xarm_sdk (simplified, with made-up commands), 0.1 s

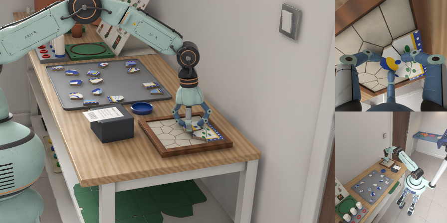R -229 -637 26, -9 -7 -99, -85 -52 11, 46, tips 0 -31 134, 28 15 133, -26 15 133. Base. Camera -1663 16 813, 84 -33 -42, -35 -94 4
arm.set_servo_cartesian([-229.2, -637.0, 26.1, 173.5, -0.6, -58.2])
arm.set_gripper_position(275)
arm.move_thumb(0.0, -31.2, 133.5)
arm.move_index(27.5, 15.4, 132.9)
arm.move_middle(-26.3, 15.1, 132.6)
base.move(0.0, 0.0, 0.0)

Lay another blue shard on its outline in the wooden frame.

arm.set_servo_cartesian([-229.3, -637.0, 30.9, 173.4, -0.6, -58.2])
arm.set_gripper_position(300)
arm.move_thumb(0.0, -32.9, 136.0)
arm.move_index(29.4, 16.1, 134.7)
arm.move_middle(-28.8, 16.6, 134.5)
base.move(0.0, 0.1, 0.0)
